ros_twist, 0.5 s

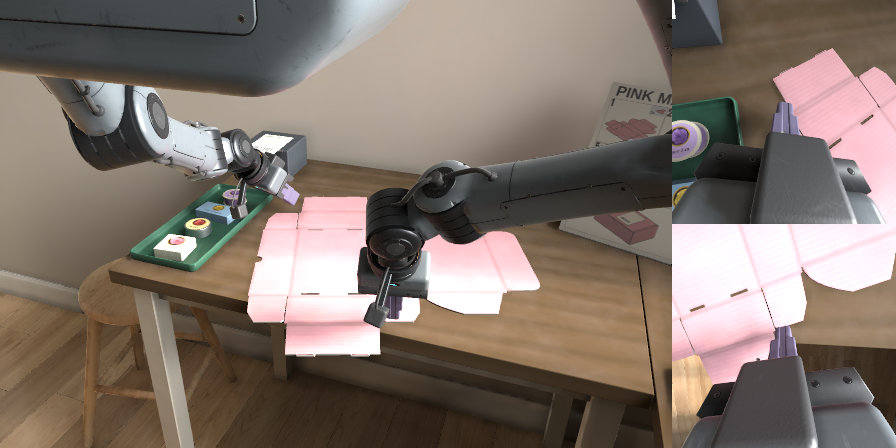R 359 -70 760, 41 9 -91, 21 -98 0, 0. L 660 235 757, 67 -24 -70, -34 -94 0, 0. Base. Camera -336 -243 1289, 82 31 -48, 35 -94 -1

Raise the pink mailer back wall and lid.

right_twist: {linear: {x: 0.010, y: -0.005, z: -0.041}, angular: {x: 0.00, y: 0.00, z: 0.00}}
right_gripper: {position: 0.000}
left_twist: {linear: {x: 0.007, y: -0.006, z: -0.029}, angular: {x: 0.00, y: 0.02, z: -0.02}}
left_gripper: {position: 0.000}
cmd_vel: {linear: {x: 0.000, y: 0.000}, angular: {z: 0.000}}
